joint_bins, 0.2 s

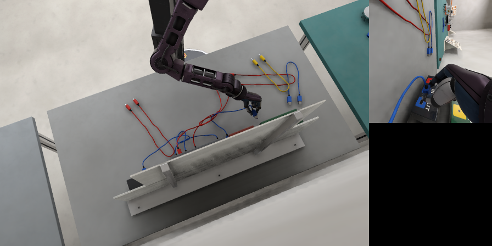R joints -35 37 19 109 23 -27 -36, 348 -439 927, 36 -61 -71, 87 50 2, 5, tips 14 26 104, 14 49 105, 6 38 52, -8 36 47, -18 35 42. Torso joints 822. Base. Camera 137 -883 2058, -6 29 -95, 99 16 -2

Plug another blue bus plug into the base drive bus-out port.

140 141 114 100 138 145 126 0 128 128 128 128 128 128 128 128 128 128 128 128 128 128 128 128 128 128 128
